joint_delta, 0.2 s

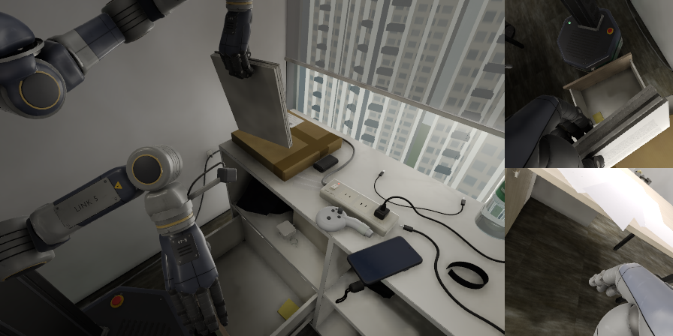R joints -82 50 55 84 -78 -102 72, 427 14 810, 1 3 -100, 49 -87 -2, 96, tips 15 -12 123, 21 106 124, 4 106 125, -13 107 122, -28 104 102. L joints 71 99 -70 65 96 -115 -125, 434 515 1013, 28 42 -87, 47 73 50, 19, tips 17 -33 123, 22 -67 125, 5 -67 125, -12 -66 121, -27 -64 109. Torso joints 480. Camera 562 -199 1287, -14 74 -66, 99 12 -7

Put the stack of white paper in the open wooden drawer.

R499500500502500500499500 L566533472599586539642485t503462479i499525491m500511496r500503499l500500500
